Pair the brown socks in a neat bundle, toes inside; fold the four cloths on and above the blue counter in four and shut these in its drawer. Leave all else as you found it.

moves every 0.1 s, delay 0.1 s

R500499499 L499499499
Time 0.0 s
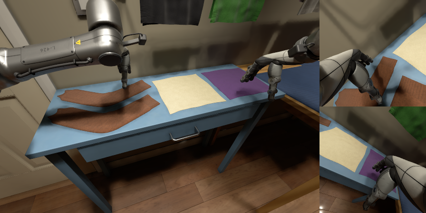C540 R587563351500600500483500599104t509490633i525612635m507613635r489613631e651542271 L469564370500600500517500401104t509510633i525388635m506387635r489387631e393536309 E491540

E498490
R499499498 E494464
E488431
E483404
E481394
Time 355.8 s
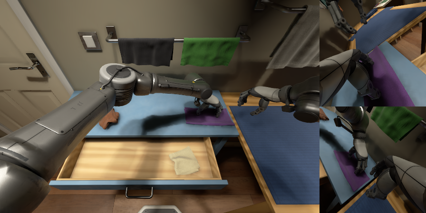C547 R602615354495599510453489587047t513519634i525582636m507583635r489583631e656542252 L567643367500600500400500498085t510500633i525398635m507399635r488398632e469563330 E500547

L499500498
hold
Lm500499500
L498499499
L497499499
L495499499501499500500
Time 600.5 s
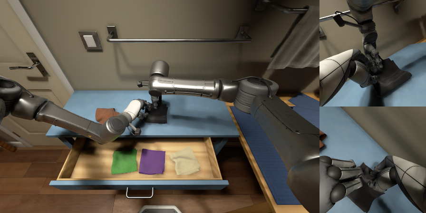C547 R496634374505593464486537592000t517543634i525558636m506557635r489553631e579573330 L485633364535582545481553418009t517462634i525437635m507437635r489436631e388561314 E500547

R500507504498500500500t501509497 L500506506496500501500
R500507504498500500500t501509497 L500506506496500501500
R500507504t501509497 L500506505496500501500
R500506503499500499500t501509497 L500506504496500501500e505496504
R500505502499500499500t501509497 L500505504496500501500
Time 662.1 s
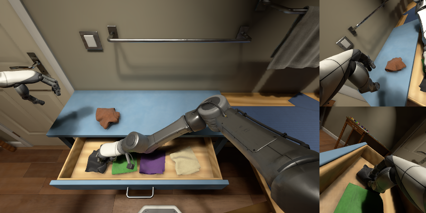C547 R436668312468595499405468499001t517544633i525561635m507561635r489557631e553590325 L391592347511599513438517424047t513481634i525418635m507418635r489417631e353520241 E500547

R504501492500494501500t500506498
R503501492500494501500t500506498
R503501493500494501500t500506498
R502501493500495501500t500506498
R502501494500495501500t500506498
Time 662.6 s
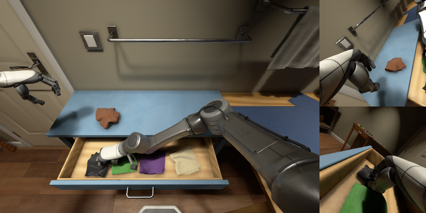C547 R438668309467594496406467489001t517544633i525561635m507561635r489557631e556594324 L391592347511599513438517424047t513481634i525418635m507418635r489417631e353520241 E500547

R502501494499495501500t500506498
R502501495499495501500t500506498
R501501496500497500500t500506498
Rt500506498
Rt500506498
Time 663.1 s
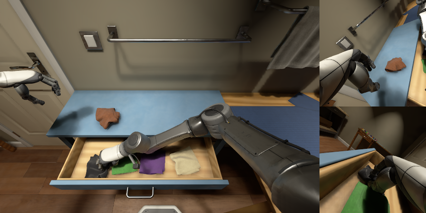C547 R438669306466594493408466482001t517544633i525561635m507561635r489557631e557596322 L391592347511599513438517424047t513481634i525418635m507418635r489417631e353520241 E500547

Rt500506498
Rt500506498
Rt500506498
Rt500506498
R501498499t500506498
R502497499t500505498m500498499
Rt500501500i499498500m500499500r500503500
R502497499500500499500t499495501i500503500m500503500r500507500
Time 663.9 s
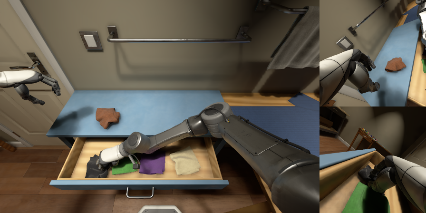C547 R439669306467594493408466481001t517543633i525560635m507561635r489557631e557596322 L391592347511599513438517424047t513481634i525418635m507418635r489417631e353520241 E500547

Rt499493501i500505500m500504500r500508500
R501496499501500499500t499493501m500503500
R502497499501500499500t499494500i500504500m500504500r500505500
R503496499500500498500t499497500r500503500
R504496500500500497500t499497500i500504500m500504500r500504500
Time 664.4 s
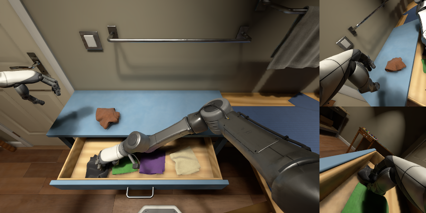C547 R439668306469595494407468481015t516535634i525566635m507566635r489567631e556593324 L391592347511599513438517424047t513481634i525418635m507418635r489417631e353520241 E500547

R503496500
R503496500501501498500t499496500i500504500m500503500r500504500
R504496500501501497500
R504494500501501497500t499496500i500503500m500504500r500504500
R503493500500501498500r500502500
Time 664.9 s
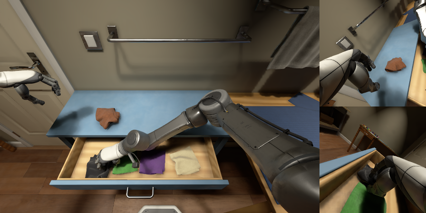C547 R441666306473596495405473482024t515530634i525571635m507571635r489572631e553586327 L391592347511599513438517424047t513481634i525418635m507418635r489417631e353520241 E500547

R503491500500501498500t499497500i500503500m500503500r500503500
R503489500500502498500t500497500i500503500m500502500
R502486500501503498500m500502500r500502500
R502483500501503499500t500497500i500503500m500503500r500502500
R503481500500503499500r500502500
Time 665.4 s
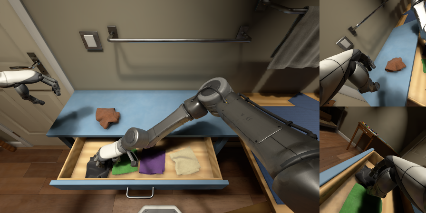C547 R442661307476597497404476485033t515526634i525575635m507575635r489576631e551576330 L391592347511599513438517424047t513481634i525418635m507418635r489417631e353520240 E500547

R504479500500505499500r500502500
R505476500500506499500t500499500
R507472500500506499500t500499500m500501500e495461506
R509470500500506499500e496457505
R508471499500507499500t500499500i500501500r500501500e497463503
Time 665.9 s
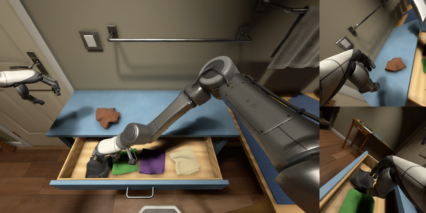C547 R445648308478597499403478495037t514524634i525577635m507578635r489578631e549559334 L391592347511599513438517424047t513481634i525418635m507418635r489417631e353519240 E500547

R507475499500506499500 Le500497504
R506482500500504499500
R503490500
hold
hold
